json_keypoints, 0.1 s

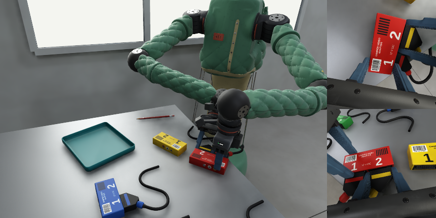R 903 172 18, 79 2 -62, 2 -100 1, 46. L 947 241 35, -5 -5 -100, -100 2 5, 55. Camera 1555 358 524, -78 -43 -46, -49 87 2
{"right": {"points": [808.6, 170.2, 92.3, 902.1, 205.0, 18.0, 903.7, 139.1, 18.4]}, "left": {"points": [953.1, 246.5, 154.6, 909.6, 241.4, 36.7, 984.2, 240.0, 33.0]}}

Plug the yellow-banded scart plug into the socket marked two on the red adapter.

{"right": {"points": [816.7, 169.5, 89.7, 910.9, 199.6, 16.1, 912.3, 143.5, 16.4]}, "left": {"points": [951.8, 245.2, 153.1, 909.8, 241.5, 36.2, 974.2, 236.8, 31.1]}}
